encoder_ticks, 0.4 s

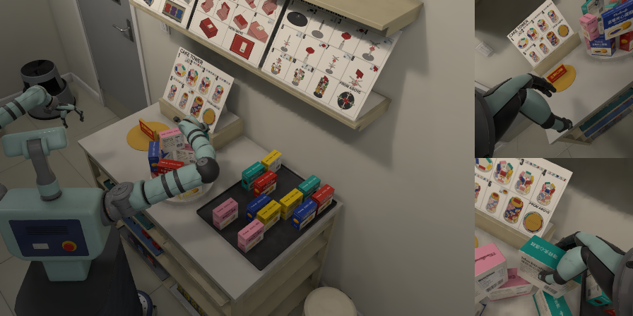R joints 94 105 -84 107 87 -62 109, 551 -458 231, 31 26 -91, 67 -74 1, 41, tips 13 13 104, 17 66 105, 3 66 105. L joints 100 55 -70 74 134 -74 13, 614 108 255, -14 -12 -98, -65 76 0, 61, tips 12 -3 104, 18 -76 105, 3 -76 105. Torso joints 200. Base. Camera -842 -600 1417, 72 -2 -69, -2 -100 1
3113,3238,1092,3267,3036,1337,3285,41,13,13,104,17,66,105,3,66,105,3180,2676,1256,2885,3568,1201,2199,61,12,-3,104,18,-76,105,3,-76,105,200,0,0,2048

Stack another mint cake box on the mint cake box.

3077,3231,1079,3276,2980,1381,3312,26,14,30,101,18,56,104,3,62,104,3180,2676,1256,2886,3568,1201,2199,61,12,-2,104,18,-76,105,3,-76,105,200,0,0,2048
